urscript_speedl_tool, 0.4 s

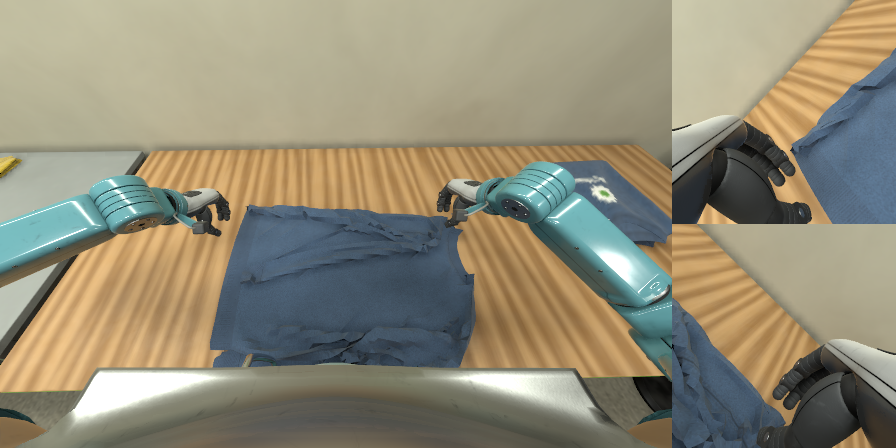R 269 436 331, 0 100 1, -3 -1 100, 30, tips 15 24 124, 21 69 125, 4 70 125. L -285 452 317, 0 100 0, -7 0 -100, 30, tips 15 -24 125, 21 -69 125, 4 -69 126. Base. Head 0 55. Camera 585, 0 82 57, 100 0 0

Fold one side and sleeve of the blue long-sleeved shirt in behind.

speedl(in_tool([-0.005, 0.004, -0.008, 0.01, 0.00, 0.00]), a=5) # right
rq_move(173) # right
set_thumb([0.000, 0.000, 0.000]) # right
set_index([0.000, 0.000, 0.000]) # right
set_middle([0.000, 0.000, 0.000]) # right
speedl(in_tool([-0.006, -0.011, -0.001, 0.00, 0.00, 0.00]), a=5) # left
rq_move(176) # left
set_thumb([0.000, 0.000, 0.000]) # left
set_index([0.000, 0.000, 0.000]) # left
set_middle([0.000, 0.000, 0.000]) # left
set_base([0.000, 0.000, 0.000])
set_head([0.00, 0.00])
